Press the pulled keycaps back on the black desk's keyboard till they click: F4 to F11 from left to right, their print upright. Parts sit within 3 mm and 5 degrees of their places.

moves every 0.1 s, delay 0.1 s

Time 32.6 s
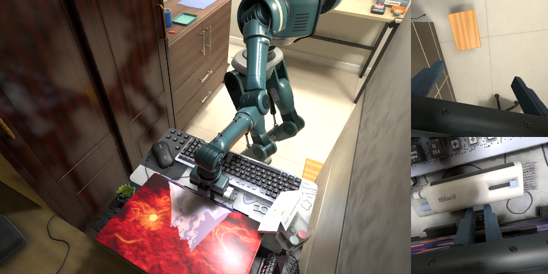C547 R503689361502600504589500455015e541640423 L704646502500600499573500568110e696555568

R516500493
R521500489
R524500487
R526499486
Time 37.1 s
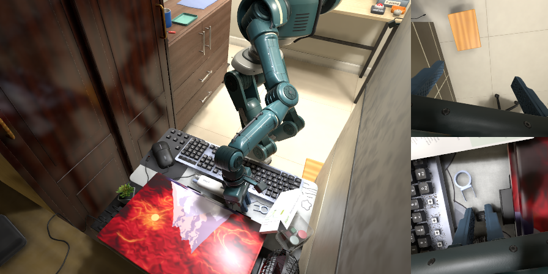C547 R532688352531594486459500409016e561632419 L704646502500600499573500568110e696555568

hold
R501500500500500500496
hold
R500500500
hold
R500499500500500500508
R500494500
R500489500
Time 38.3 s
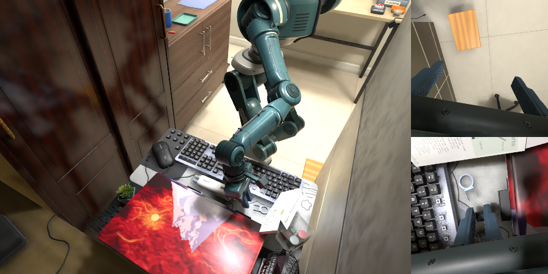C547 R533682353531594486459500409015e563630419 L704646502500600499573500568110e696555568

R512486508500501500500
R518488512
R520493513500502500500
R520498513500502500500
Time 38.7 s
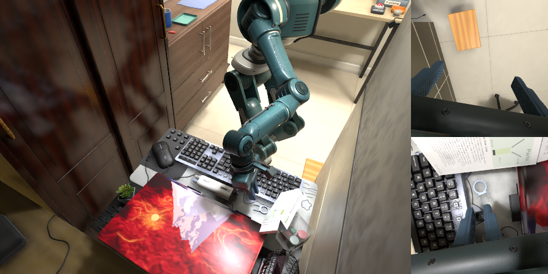C547 R538677356531594485458500409015e570629421 L704646502500600500573500568110e696555568

R521503513500502500500
R520506513
R514507510501501500500
R508506505
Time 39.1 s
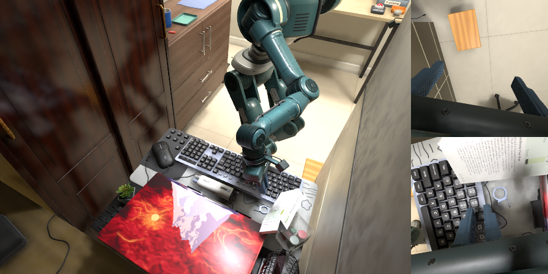C547 R547678362530594484455500411015e580631426 L704646502500600500573500568110e696555568

R504504502
hold
hold
hold
R499502499500501500500
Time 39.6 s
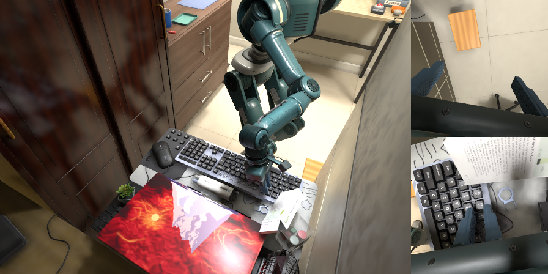C547 R549680363530594485455500411015e582632428 L704646502500600499573500568110e696555568

R499504499500503500500
R499505499
R500504500
hold
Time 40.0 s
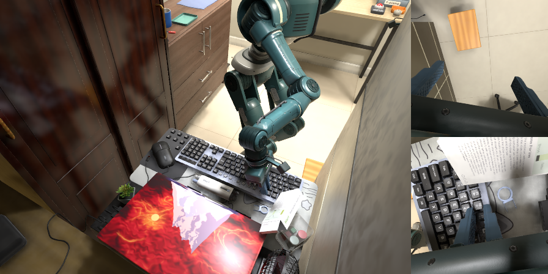C547 R548681363530594484452500412015e581632428 L704646502500600499573500568110e696555568

R500501500500500500510
R500501500500500500506
R500500500
R500496500500499500500
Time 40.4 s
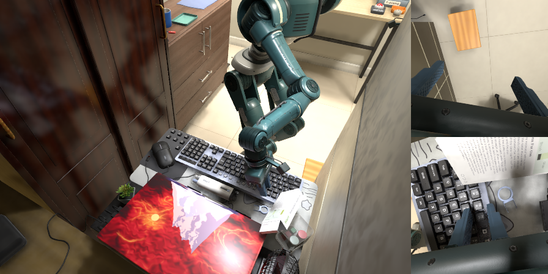C547 R548682363530594484452500412021e581632428 L704646502500600499573500568110e696555568

R500493500499497500500
R500495500
R500498500
hold
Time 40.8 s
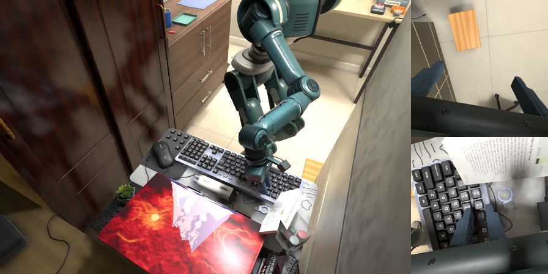C547 R548680363530594484455500411021e581632428 L704646502500600499573500568110e696555568

hold
R500500500500500500479
hold
hold
hold
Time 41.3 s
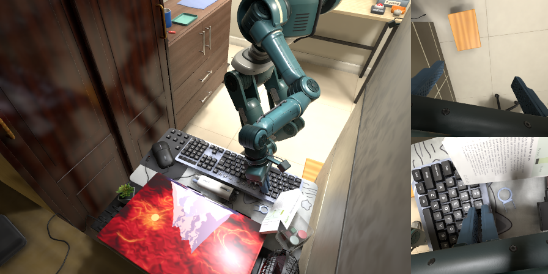C547 R548680363530594484455500411004e581632428 L704646502500600499573500568110e696555568

hold
hold
R500502501
R499505502
R499508502
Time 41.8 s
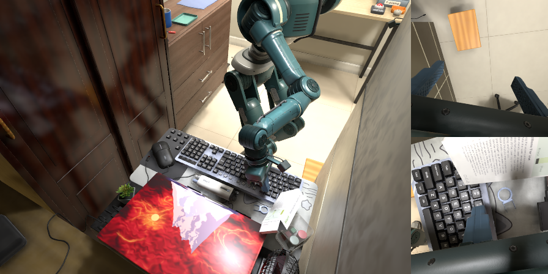C547 R548680363530594484455500411000e581632428 L704646502500600499573500568110e696555568

R499510501
R500511500
R500514500501500500500
R501516500
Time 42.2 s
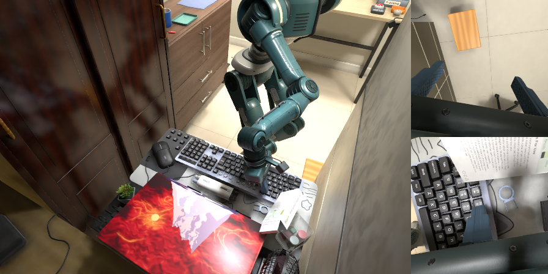C547 R548682364530594484455499411000e581633429 L704646502500600499573500568110e696555568

hold
hold
R501502501
R500489502e505492498
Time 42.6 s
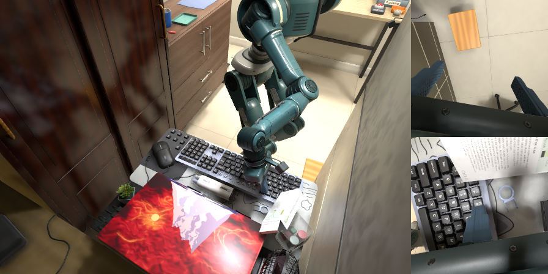C547 R548682363531594483455499411000e581633428 L704646503500600499573500568110e696555568

R494482510
R486481520
R478490531e505494500
R474497537e508485496
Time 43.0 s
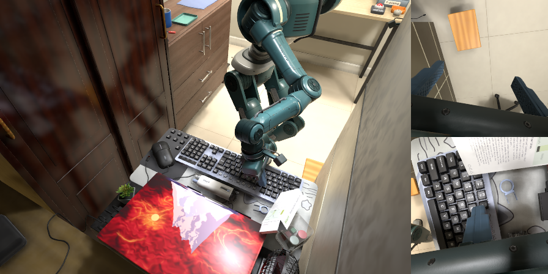C547 R546677366530594484455500411000e582631428 L704646502500600499573500568110e696555568

R473499541e506481493
R472500542500500500500e501479490
R472501541e496477487
R472501542e490476484
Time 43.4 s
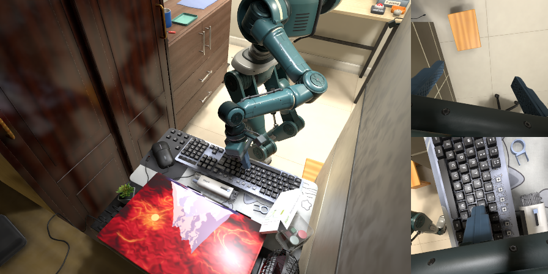C547 R533676385530594484454499411000e584624426 L704646502500600499573500568110e696555568

R472501541e484476482
R472501542e479475481
R472501542e471473480
R472501541e466475481
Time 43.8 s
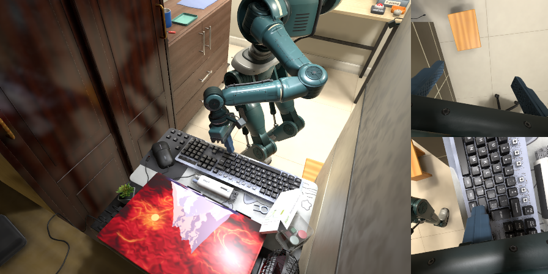C547 R521676403530594484454499411000e578614418 L704646502500600499573500568110e696555568

R472501541e463489486
R472501540e460495489
R471504540e457499491
R472506537e457509496
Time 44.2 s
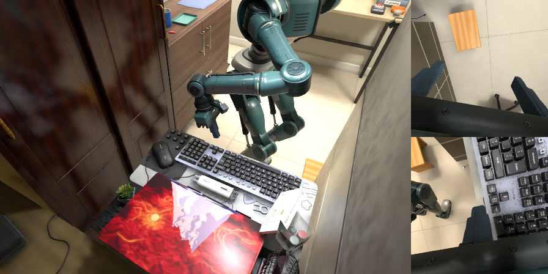C547 R508677420530594484455500411000e563607411 L704646502500600499573500568110e696555568

R476507530500500500500
R482507520
R491504510
R497501503
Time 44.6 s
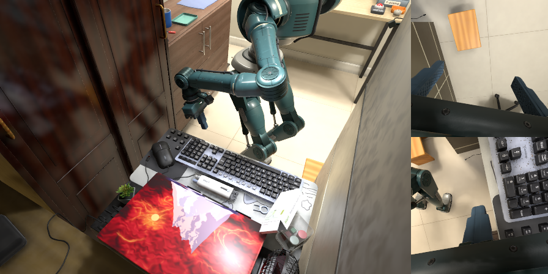C547 R498679433530594484455499411000e547611410 L704646502500600499573500568110e696555568

hold
hold
R496504508
R490509517
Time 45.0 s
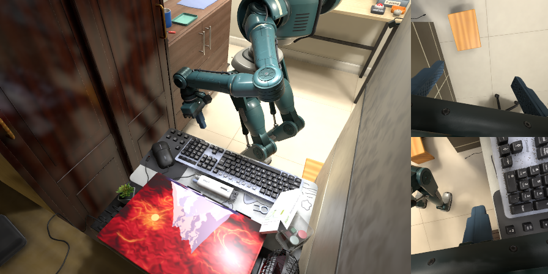C547 R497680434530594484455500411000e546611410 L704646502500600499573500568110e696555568

R482516522
R478523522
R477525518
R480522513
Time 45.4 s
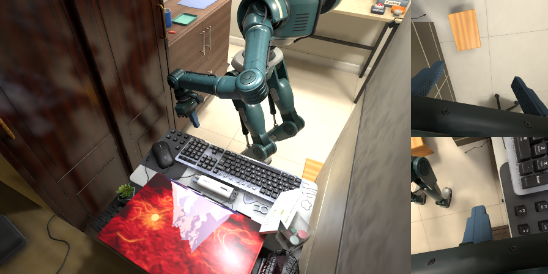C547 R490686442530594484454500411000e534615412 L704646502500600499573500568110e696555568

R488514507
hold
hold
hold
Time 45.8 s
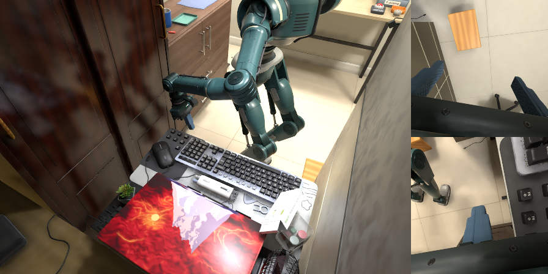C547 R485693446530594484455500411000e526617414 L704646502500600499573500568110e696555568

R486500507
R472500515
R468500517
R473499514
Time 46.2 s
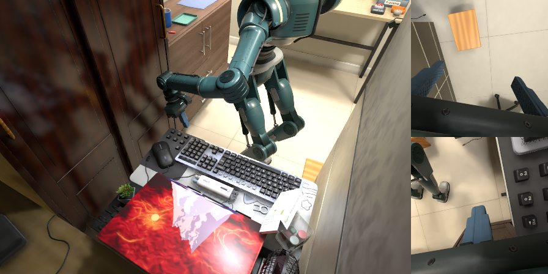C547 R477693450530594484454500411000e520617416 L704646502500600499573500568110e696555568

R485499509
hold
hold
R500500500
